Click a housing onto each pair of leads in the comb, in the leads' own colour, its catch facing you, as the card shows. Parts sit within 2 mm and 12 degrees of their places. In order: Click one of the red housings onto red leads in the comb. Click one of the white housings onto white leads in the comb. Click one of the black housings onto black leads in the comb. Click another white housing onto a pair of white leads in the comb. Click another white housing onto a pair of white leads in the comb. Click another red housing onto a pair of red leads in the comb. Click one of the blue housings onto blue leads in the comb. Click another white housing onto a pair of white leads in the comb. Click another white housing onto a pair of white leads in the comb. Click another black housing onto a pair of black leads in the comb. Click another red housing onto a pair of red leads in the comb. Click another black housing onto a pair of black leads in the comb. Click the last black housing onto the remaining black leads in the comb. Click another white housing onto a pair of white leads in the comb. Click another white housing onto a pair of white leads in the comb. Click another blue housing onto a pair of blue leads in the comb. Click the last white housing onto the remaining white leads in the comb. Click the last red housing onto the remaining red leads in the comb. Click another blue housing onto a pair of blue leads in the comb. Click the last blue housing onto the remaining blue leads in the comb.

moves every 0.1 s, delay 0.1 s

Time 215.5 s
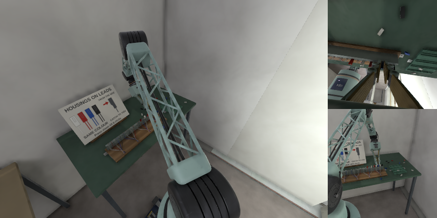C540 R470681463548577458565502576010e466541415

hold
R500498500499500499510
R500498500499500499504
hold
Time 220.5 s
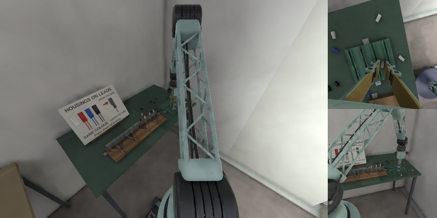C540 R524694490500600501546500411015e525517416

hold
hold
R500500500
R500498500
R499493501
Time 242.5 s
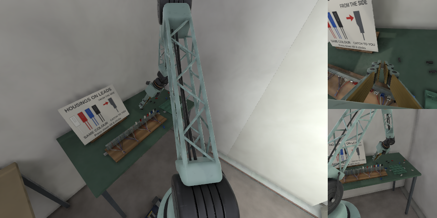C540 R454673468445583502549530582010e510503406

R483490458483498484500
R482493457484498482500
R482493457485498480500
R482495458485497477500
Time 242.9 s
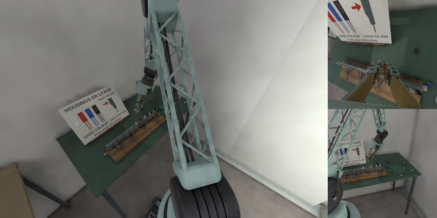C540 R447669451464592483556535575010e497497398

R482498458486496474500
R482500459488496471500
R483502461491495469500
R485504466493495470500
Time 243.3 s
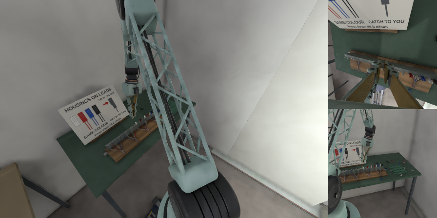C540 R440668434498594467564527572010e477498392

R488505472495495472500
R491507477497495476500
R492507482498496481500
R494507487499497485500
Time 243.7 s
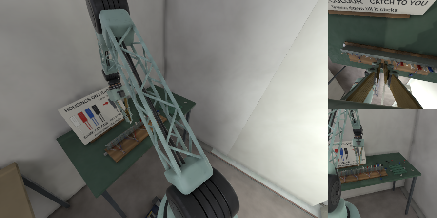C540 R436670423532587463566508575010e454508389

R497508492500498490500
R498506495500499494500
hold
hold
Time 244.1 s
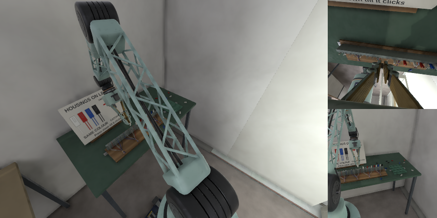C540 R434672420544582463564499576010e444515387

R500500500
hold
R500502500500499500500
R500506500
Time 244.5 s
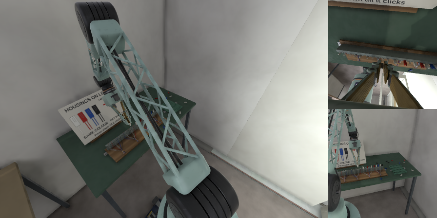C540 R434672420544582463564500576010e444515388

R500509500501498499500
R500509500
R500507499
R500507499
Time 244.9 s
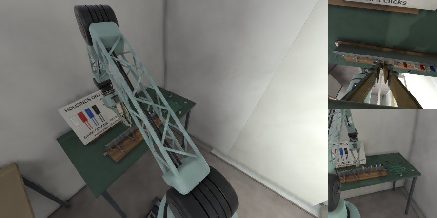C540 R434676420546582465563498578010e442517388

R500505500
hold
hold
R500500500
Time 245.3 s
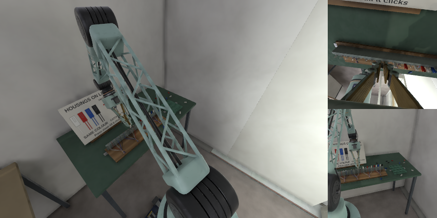C540 R434677420546582465563499578010e442518388

hold
R500502500
R500507500
R500512500
R500514500
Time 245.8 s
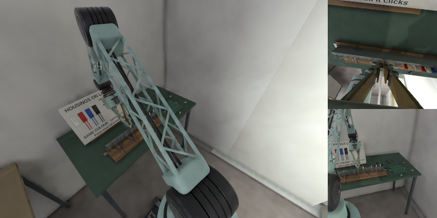C540 R434678420546582465563499578010e441519389

R500512500
hold
hold
R500502500
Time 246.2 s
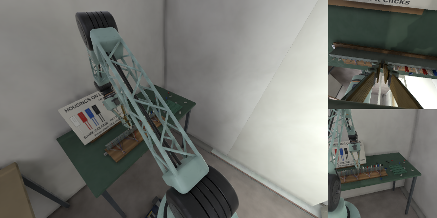C540 R434681420547581464563498578010e440522390

R500499500
R500498500
R500498500
hold
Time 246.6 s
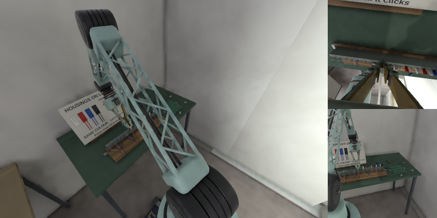C540 R434681420545582465563498578010e441520389

hold
R500498500500500500510
R500498500500500500504
hold
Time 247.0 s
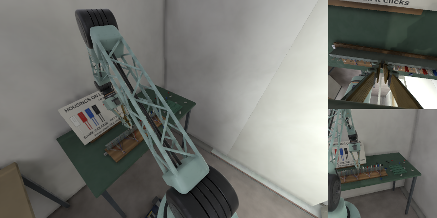C540 R434681419545582465563499578010e441520389

hold
R500499500
R500496500
R500492500
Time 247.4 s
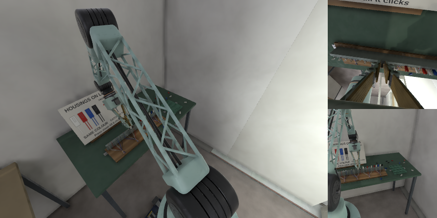C540 R434680419545582465563499578014e441519389

R500489500
R501486504500501503500
R503484511501502508500
R505484519502503515505
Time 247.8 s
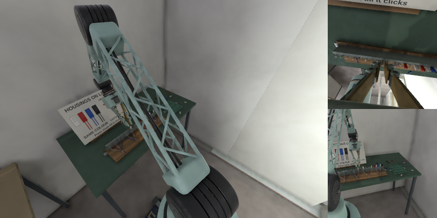C540 R434676420544583465563499578014e443516388

R507487524502503522500
R508492529503503527500
R510494533505502530500
R510495537508502530500
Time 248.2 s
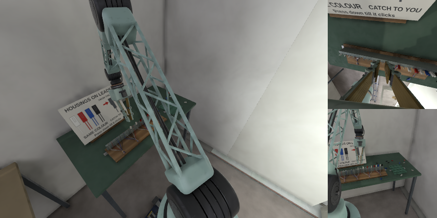C540 R436671429520592466564514576019e459505389

R511497539510501528500
R511500541512500526500
R511503541513499523500
R511504541514499520500
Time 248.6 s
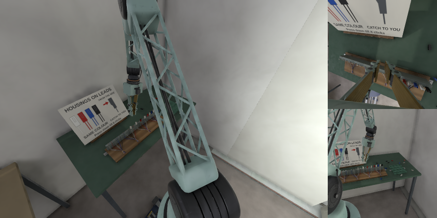C540 R440670444484596477556528578019e481497393

R510507542514499518500
R511509542515498516500
R511511543515497515500
R510512543515497514500
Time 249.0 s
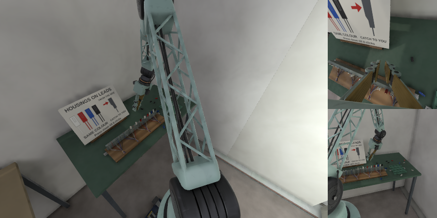C540 R444672460461592493546526585019e494499399

R510514542515497514500
R509517541516497513500
R510520540517498513500
R509522537517498512500
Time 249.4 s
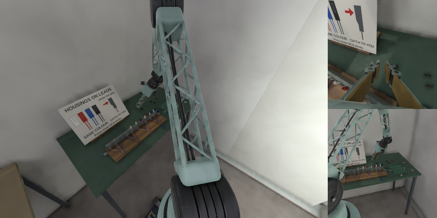C540 R448678477445584507537517591019e504508408

R507523529515499510500
R505523520513500507500
R503519512509501504500
R502513506506501503500
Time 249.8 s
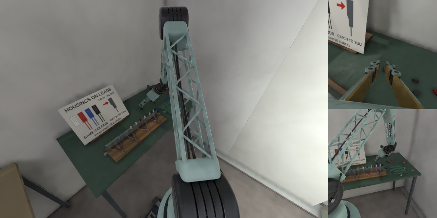C540 R451687489435573519533504594019e511521417

R501507502
hold
hold
hold
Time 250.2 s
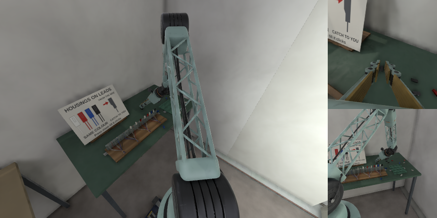C540 R451690491433570523533500594019e513525420

R500506500
R500511500
R500514500
R500512500
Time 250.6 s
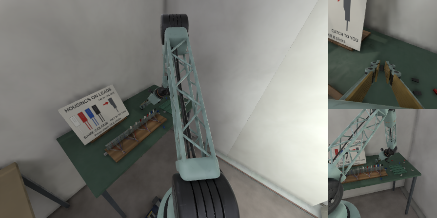C540 R451692491433571524533500594019e512526420

R500509500
R500506500
R500503499
hold
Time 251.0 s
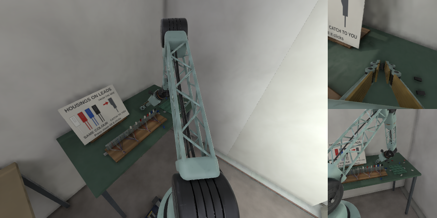C540 R451696491433570524533500594019e512529422

R500501500
hold
R500500500500500500481
R500500500
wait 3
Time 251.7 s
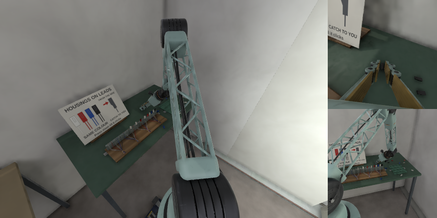C540 R451697491433570524533500594019e512530422

hold
hold
hold
hold
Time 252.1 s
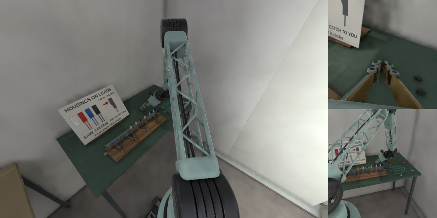C540 R451697491433570524533500594010e512530422

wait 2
R500497500
R500493500
R502485502500499499500
R505480506500498499500
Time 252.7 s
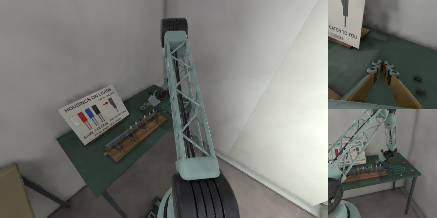C540 R451696491433570524533500594010e512529422

R511485513499496500500
R514496518499496500500
R511508516500497501500
R506514508501498501500
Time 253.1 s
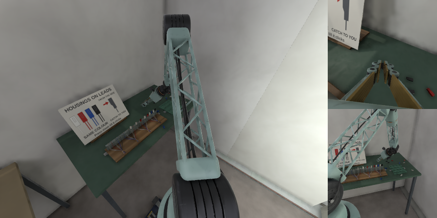C540 R455690495433571520529500596010e515526421

R502515504
R501512501
R500508500
R500505500
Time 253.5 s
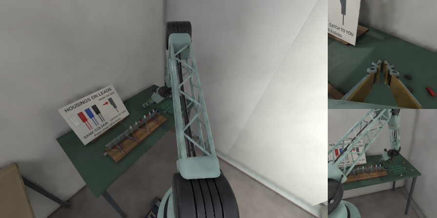C540 R456695498432570519527500596010e517533424

hold
R500501500500500500510
R500501499500500500509
hold
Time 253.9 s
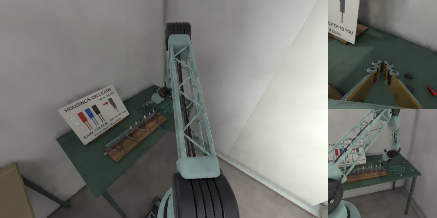C540 R456697498432570520528500596010e517533425

R499500500
hold
R500499500500500503500
R502499499501500506500
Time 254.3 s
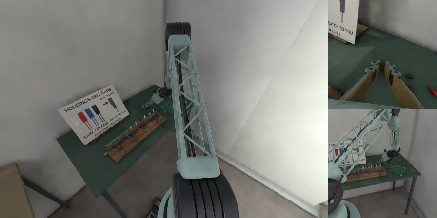C540 R456697497432570520528500596019e517534424

R503500499503500509500
R502501499503500510500
R502502500503500509500
R503501501502500507500
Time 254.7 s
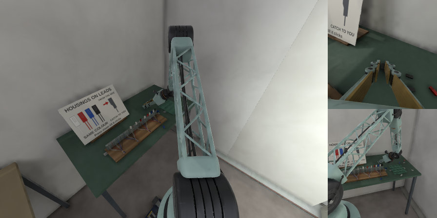C540 R457697497425563522528500596019e521538427

R501500500501500505500
hold
hold
hold
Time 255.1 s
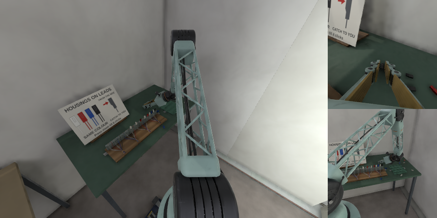C540 R457697497421558523528500596019e524541428

R501500500500500500481
hold
hold
hold
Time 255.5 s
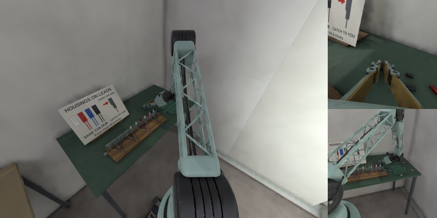C540 R458697497421557523528500596010e524541428

hold
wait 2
R500497500
R499493500
R499485498499499498500
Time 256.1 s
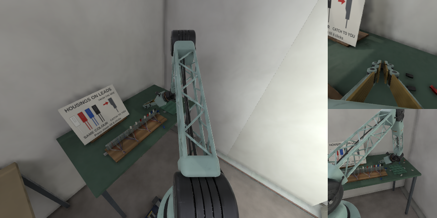C540 R458697497421557523528500596010e525541428

R498479494496499496500
R497472487490499491500
R495469480485499487500
R494470474483500483500
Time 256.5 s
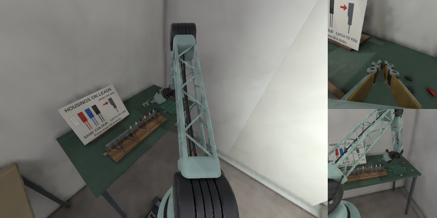C540 R457689495424562519528504596010e522532424

R495475471484501482500
R494478468485502482500
R494480465485502482500
R494482463484503482500
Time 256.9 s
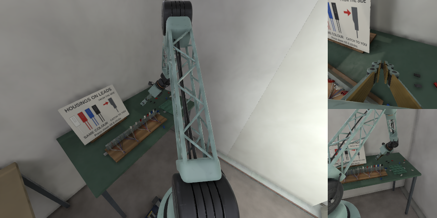C540 R455678483439579507533518593010e512513413

R494485462484503482500
R494487462485503481500
R493489462485503480500
R493491462485502479500
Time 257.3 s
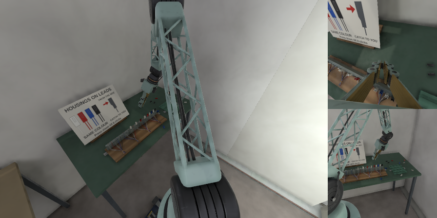C540 R452671468459591493543527586010e501501403

R493494462485502477500
R494497463486501475500
R494498464488501473500
R494501467490500471500
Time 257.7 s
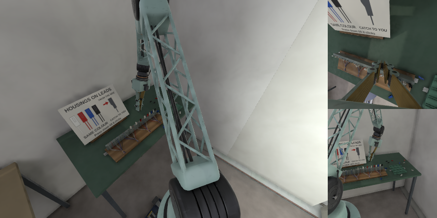C540 R450668453486596476555528579010e487499397

R494503470491500470500
R495505475493499472500
R496506480495499475500
R497507484497499480500
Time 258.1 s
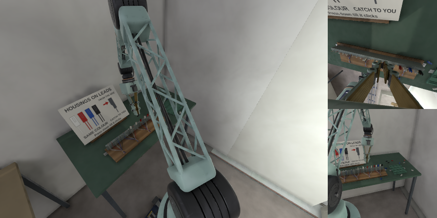C540 R448669440521592466564514576010e467507395

R497508488498499484500
R498508492499499488500
R499507496499499493500
R500505498
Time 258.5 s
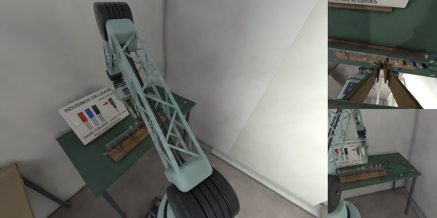C540 R447671435541583463565501576010e454516395

R500502499500500499500
hold
R500500500500500500500
hold
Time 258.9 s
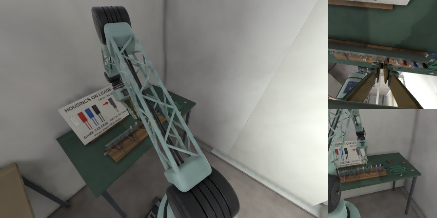C540 R447672435544582463564499576010e453518396

R500504500501499499500
R499508499503498498500
R499510499
R500508499
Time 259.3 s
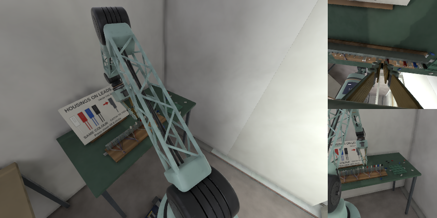C540 R447674435545582465564498577010e451519396

R500507500
R500505500
R500504501
R500501500
